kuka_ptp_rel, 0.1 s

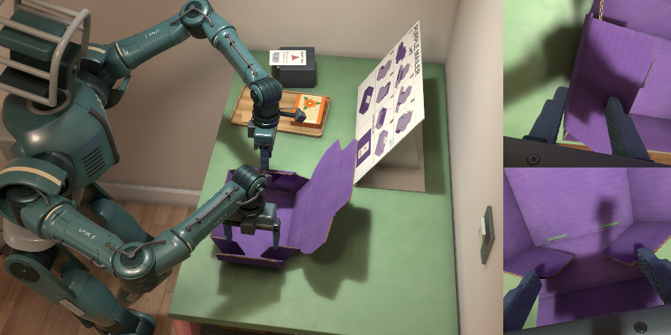R joints 89 30 -83 84 89 -96 -34, 521 -137 94, 1 2 -100, 100 -4 1, 102. L joints 115 24 -116 82 119 -74 49, 520 104 125, 0 -11 -99, 0 -99 11, 41. Torso joints 354. Base. Camera 713 -1127 1391, -13 68 -72, 99 15 -3

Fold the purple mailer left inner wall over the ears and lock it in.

R: PTP_REL {A1 -0.18, A2 -0.34, A3 -0.10, A4 -0.28, A5 -0.07, A6 0.06, A7 0.14}
R: GRIP(88.1)
